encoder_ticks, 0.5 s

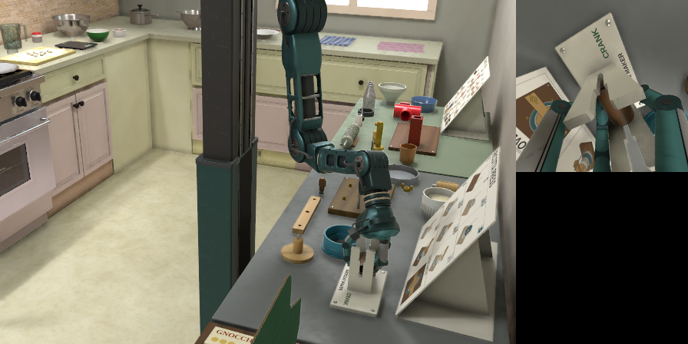R joints 43 5 102 -11 -68 -164, 350 -283 921, -1 -1 -100, -52 85 0, 25, tips 0 -9 149, 39 22 151, -8 4 148. Torso joints 816. Base. Camera 435 -1467 1658, -28 87 -40, 95 31 2
2540,2099,3206,1922,1279,179,25,0,-9,149,39,22,151,-8,4,148,816,0,0,2048

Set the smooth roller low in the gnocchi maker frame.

2541,2099,3219,1923,1266,175,38,0,-21,150,45,26,152,-18,10,150,816,0,0,2048
